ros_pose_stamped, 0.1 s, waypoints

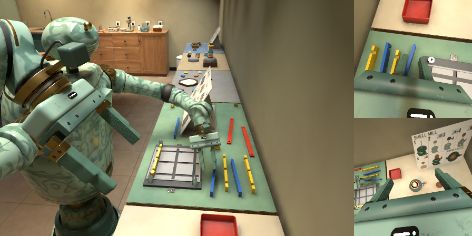R 395 -448 441, 68 -2 -73, -1 -100 2, 110. L 545 -2 84, 18 -61 -77, -97 -1 -22, 30. Base. Camera 513 -732 652, -10 89 -45, 99 11 -2
right_pose: {position: {x: 0.3951, y: -0.4479, z: 0.4412}, orientation: {x: 0.930, y: -0.002, z: 0.366, w: 0.011}}
right_gripper: {position: 0.1100}
left_pose: {position: {x: 0.5449, y: -0.0022, z: 0.0843}, orientation: {x: 0.642, y: -0.687, z: 0.304, w: 0.151}}
left_gripper: {position: 0.0304}
base: {forward: 0.0000, left: 0.0000, turn_left: 0.000}

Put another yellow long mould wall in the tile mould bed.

right_pose: {position: {x: 0.3952, y: -0.4482, z: 0.4409}, orientation: {x: 0.930, y: -0.002, z: 0.366, w: 0.011}}
left_pose: {position: {x: 0.6145, y: 0.0265, z: 0.0791}, orientation: {x: 0.633, y: -0.691, z: 0.329, w: 0.118}}
base: {forward: 0.0000, left: -0.0006, turn_left: 0.000}
